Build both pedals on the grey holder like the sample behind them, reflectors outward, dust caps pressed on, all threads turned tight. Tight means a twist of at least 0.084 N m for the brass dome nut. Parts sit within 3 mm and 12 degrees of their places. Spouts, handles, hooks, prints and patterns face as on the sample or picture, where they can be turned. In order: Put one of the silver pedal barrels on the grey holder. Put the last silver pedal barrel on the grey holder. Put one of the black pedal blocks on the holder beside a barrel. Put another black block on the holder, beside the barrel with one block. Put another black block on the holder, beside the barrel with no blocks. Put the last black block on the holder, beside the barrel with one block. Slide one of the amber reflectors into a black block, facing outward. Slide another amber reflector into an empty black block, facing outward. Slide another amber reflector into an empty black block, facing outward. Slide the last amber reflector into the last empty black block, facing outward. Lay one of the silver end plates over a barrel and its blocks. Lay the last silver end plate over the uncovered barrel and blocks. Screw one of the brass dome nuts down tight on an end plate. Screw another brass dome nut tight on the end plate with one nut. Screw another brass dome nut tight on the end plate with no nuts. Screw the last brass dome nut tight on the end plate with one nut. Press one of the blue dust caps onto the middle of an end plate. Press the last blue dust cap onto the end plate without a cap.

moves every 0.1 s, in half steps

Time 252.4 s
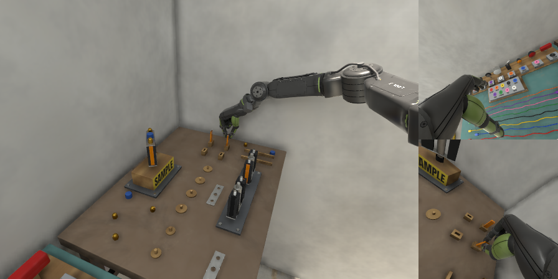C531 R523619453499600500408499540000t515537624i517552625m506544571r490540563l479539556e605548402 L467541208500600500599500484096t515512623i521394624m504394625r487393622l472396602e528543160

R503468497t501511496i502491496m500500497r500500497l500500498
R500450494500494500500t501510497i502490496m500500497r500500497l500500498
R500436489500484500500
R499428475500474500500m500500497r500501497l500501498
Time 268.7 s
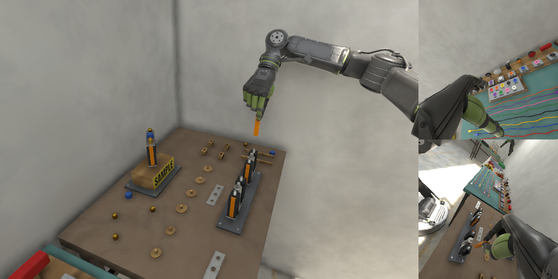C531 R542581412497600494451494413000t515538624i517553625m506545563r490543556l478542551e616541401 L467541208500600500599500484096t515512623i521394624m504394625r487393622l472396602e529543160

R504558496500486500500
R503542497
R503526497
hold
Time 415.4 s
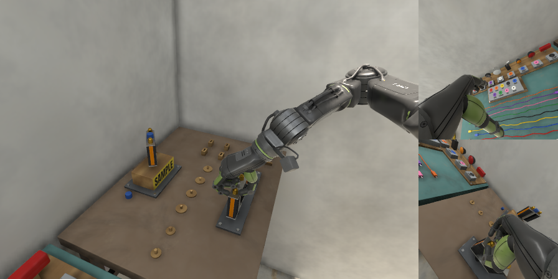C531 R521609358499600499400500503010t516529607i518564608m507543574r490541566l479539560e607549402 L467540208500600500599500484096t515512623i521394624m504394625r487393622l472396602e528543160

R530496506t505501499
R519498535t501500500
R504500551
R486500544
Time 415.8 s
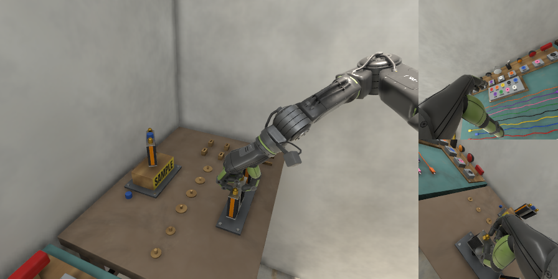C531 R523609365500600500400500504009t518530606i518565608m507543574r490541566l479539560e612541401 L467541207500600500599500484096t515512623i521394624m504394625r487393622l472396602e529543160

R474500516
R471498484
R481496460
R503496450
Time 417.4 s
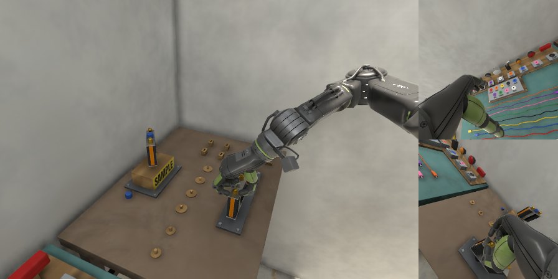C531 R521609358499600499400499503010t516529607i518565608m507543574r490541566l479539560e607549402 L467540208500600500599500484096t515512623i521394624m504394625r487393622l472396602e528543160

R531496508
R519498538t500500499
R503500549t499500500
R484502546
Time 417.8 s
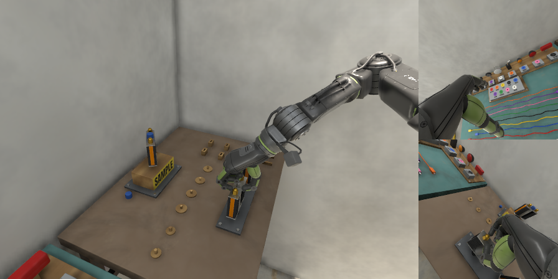C531 R523609363500600500400500504010t518529606i518566608m507543574r490541566l479539560e612541401 L467541206500600500599500484096t515512623i521394624m504394625r487393622l472396602e529543160

R472500518
R471498484
R482496458
R503496450
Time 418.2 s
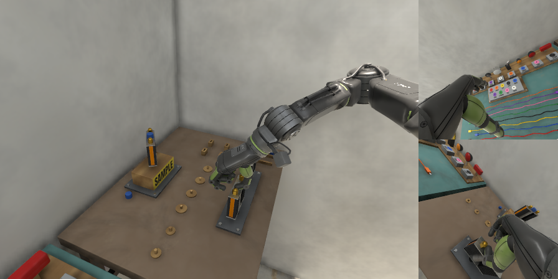C531 R518609363500600500400500504010t510529607i518565608m507543574r490541566l479539560e608548402 L467540208500600500599500484096t515512623i521394624m504394625r487393622l472396602e528543160

R520498450
R532498467t511500499
R531496505t506501499
R521498536t501500500
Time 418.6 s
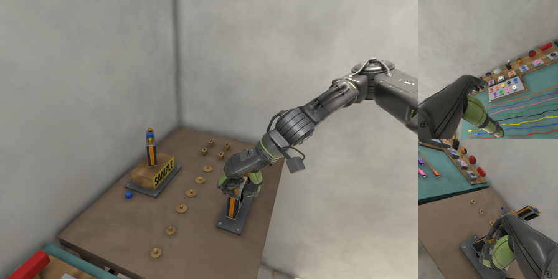C531 R523609359499600499400499503010t519529606i518565608m507543574r490541566l479539560e610545402 L467541206500600500599500484096t515512623i521394624m504394625r487393622l472396602e529543160

R503500552t499500500
R484500549
R472500521
R473498485
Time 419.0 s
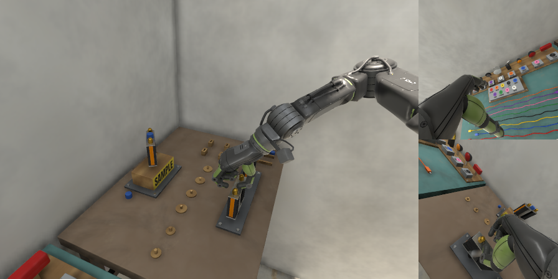C531 R519609365500600499400500504009t518529606i518565608m507543574r490541566l479539560e611544401 L467540208500600500599500484096t515512623i521394624m504394625r487393622l472396602e528543160

R483498459
R500496450
R517496450
R526496472t507503498
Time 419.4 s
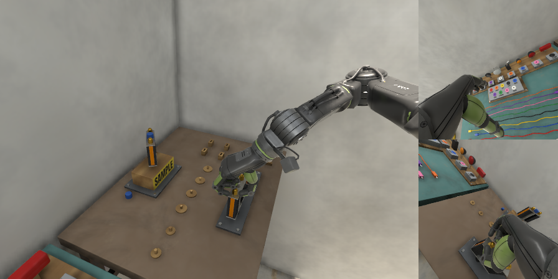C531 R521609357499600499400499504010t517529606i518565608m507543574r490541566l479539560e607550402 L467540208500600500599500484096t515512623i521394624m504394625r487393622l472396602e528543160

R531498510t502501499
R521498539
R503498549
R486500541
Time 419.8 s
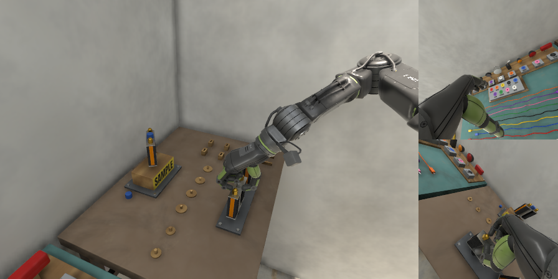C531 R523609363500600500400500504010t518529606i517565608m507543574r490541566l479539560e612541401 L467541207500600500599500484096t515512623i521394624m504394625r487393622l472396602e529543160

R472500515t499500501
R473498482
R482496458
R502496452t501500500
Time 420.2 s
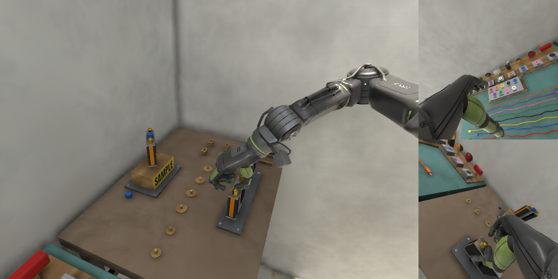C531 R518609363500600500400500504010t512529607i518565608m507543574r490541566l479539560e608549402 L467540208500600500599500484096t515512623i521394624m504394625r487393622l472396602e528543160

R518498449499498501500
R520498458497486500500t509501499
R515498470497472500500t513499500
R511498480499464499500t516499500
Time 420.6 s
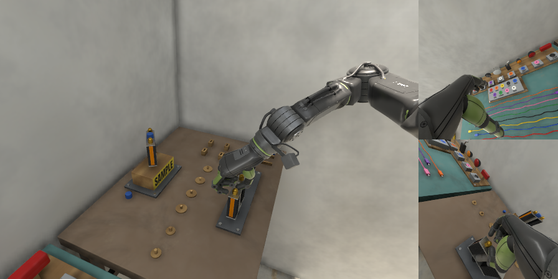C531 R520610360499600500400499491008t505531605i518565608m507543574r490541566l479539560e609547402 L467540208500600500599500484096t515512623i521394624m504394625r487393622l472396602e529543160

R509498484499466499500t518499500
R503496497501478501500t515500499
Rt502500500
Rt496500501
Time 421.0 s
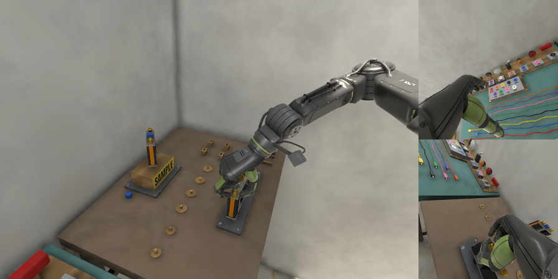C531 R520609358500600500403500477009t523530606i518564608m507543574r490541566l479539560e609546401 L467541207500600500599500484096t515512623i521394624m504394625r487393622l472396602e529543160

Rt494500501
hold
hold
R504498496
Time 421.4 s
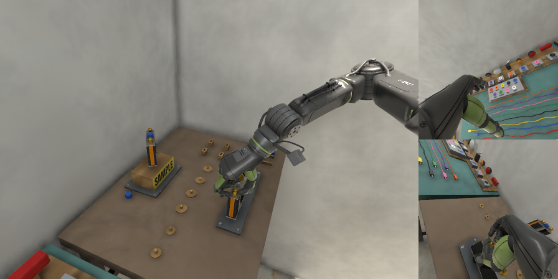C531 R521610359500600500403500477009t518530606i518564608m507543574r490541566l479539560e610545402 L467541207500600500599500484096t515512623i521394624m504394625r487393622l472396602e529543160

hold
R504498498
hold
hold
hold
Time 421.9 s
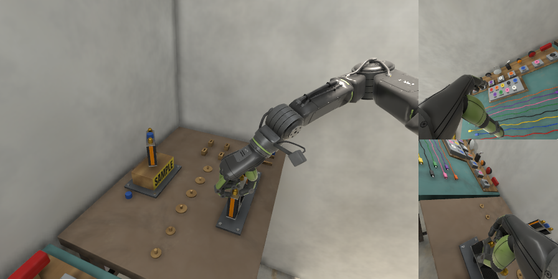C531 R521610359500600500403500478009t518530606i518564608m507543574r490541566l479539560e610545402 L467541207500600500599500484096t515512623i521394624m504394625r487393622l472396602e529543160

R502498504500486500500
R502498510499470499500
R500498511499464501500
R500498511499468501500
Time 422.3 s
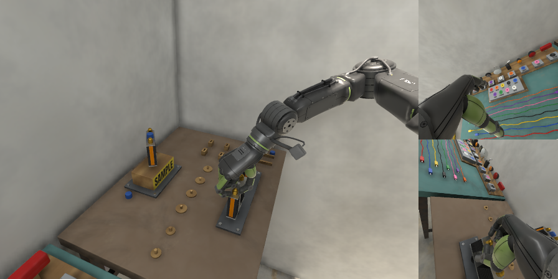C531 R521610360500600499407500464009t518530606i518564608m507543574r490541566l479539560e610544402 L467541207500600500599500484096t515512623i521394624m504394625r487393622l472396602e529543160

R502498507500480500500
hold
hold
hold
hold
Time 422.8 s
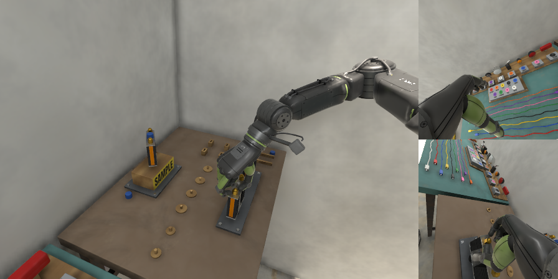C531 R521610361500600499412500453009t518530606i518564608m507543574r490541566l479539560e610545402 L467541207500600500599500484096t515512623i521394624m504394625r487393622l472396602e529543160

hold
R501500499
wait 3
Rt500505500i501495500
hold
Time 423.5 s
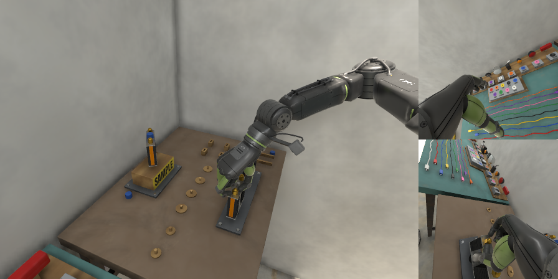C531 R521610361500600499412500453007t518531606i518563608m507543574r490541566l479539560e610545402 L467541207500600500599500484096t515512623i521394624m504394625r487393622l472396602e529543160

Ri501495500
R500498500t500498500i500495500
Ri500495500
Rt500502498i500497498
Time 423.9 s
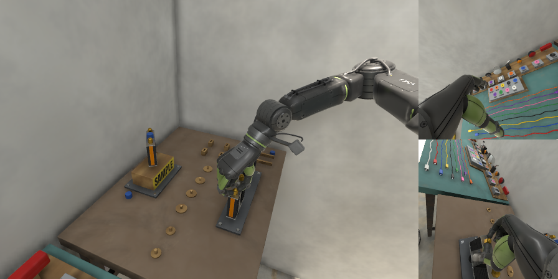C531 R521610361500600499412500453004t518531607i518557608m507543574r490541566l479539560e610545402 L467541207500600500599500484096t515512623i521394624m504394625r487393622l472396602e529543160

Rt501511495i502493495m500500497r500500498l500500498
Rt501514493i502491493r500500497l501500497
R503498500500508500500t501513493i502490493m500500497r500500497
R503498500500520500500t501513493i502488493m500500497r500500497l501501497
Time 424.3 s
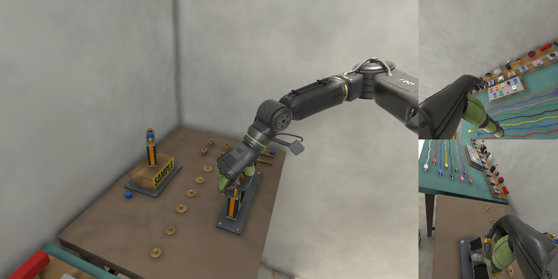C531 R521610361500600499411500455002t518533606i518557607m507543571r490540563l479539557e610545402 L467541207500600500599500484096t515512623i521394624m504394625r487393622l472396602e529543160

R503498500501530501500t501511494i502490494m500500497r500500497
R503498500501532501500t501513493i502488493m500500497r500500497l500500498
R501498499500532500500t502514492i502487492m500500497r500500497l500500498
R503498500500534500500m500500497l500500498
